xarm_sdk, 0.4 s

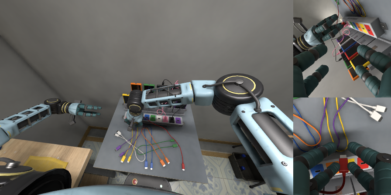R 392 116 102, 8 14 -99, 7 99 15, 15, tips 19 -15 131, 19 16 132, -19 16 133, -19 -11 132. L 406 333 150, 11 -97 -21, 58 23 -78, 43, tips 19 30 131, 19 -29 131, -19 -30 131, -19 30 131. Base. Camera 132 13 619, 66 8 -75, 13 -99 0
right.set_servo_cartesian([391.7, 116.0, 101.9, 171.4, 3.7, 175.1])
right.set_gripper_position(115)
right.move_thumb(18.6, -15.4, 131.1)
right.move_index(18.6, 15.8, 131.5)
right.move_middle(-18.6, 16.1, 133.0)
right.move_ring(-18.6, -10.9, 132.1)
left.set_servo_cartesian([406.3, 333.0, 150.3, -105.0, 35.8, 177.6])
left.set_gripper_position(326)
left.move_thumb(18.5, 29.7, 131.1)
left.move_index(18.6, -29.4, 130.9)
left.move_middle(-18.6, -29.8, 131.3)
left.move_ring(-18.6, 29.6, 131.4)
base.move(0.0, 0.0, 0.0)

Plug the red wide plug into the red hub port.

right.set_servo_cartesian([445.4, 179.1, 70.4, 178.5, 19.5, 180.3])
right.move_index(18.6, 15.7, 131.6)
right.move_middle(-18.6, 2.2, 128.2)
right.move_ring(-18.6, 4.6, 125.8)
left.set_servo_cartesian([406.1, 333.4, 150.3, -104.9, 35.8, 177.7])
left.set_gripper_position(329)
left.move_thumb(18.5, 29.9, 131.1)
left.move_index(18.6, -29.7, 131.0)
left.move_middle(-18.6, -30.4, 130.6)
left.move_ring(-18.6, 30.4, 131.9)
